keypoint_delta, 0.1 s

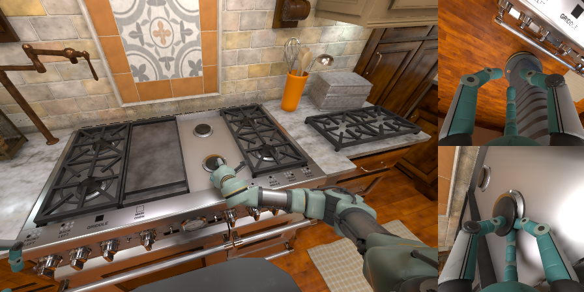R -2 582 511, -23 49 84, 13 87 -48, 11, tips 0 -19 146, 9 6 146, -11 6 145. L -439 450 95, 0 100 0, 27 0 96, 35, tips 0 26 147, 22 -12 147, -22 -13 147. Base. Head -14 41. Camera 588, 0 66 75, 100 0 0

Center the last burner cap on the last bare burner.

R501497500497481510503521488t500495501i515508500m487508501 L500500500501500504499500495t500501500i500500500m500500500 B500500500
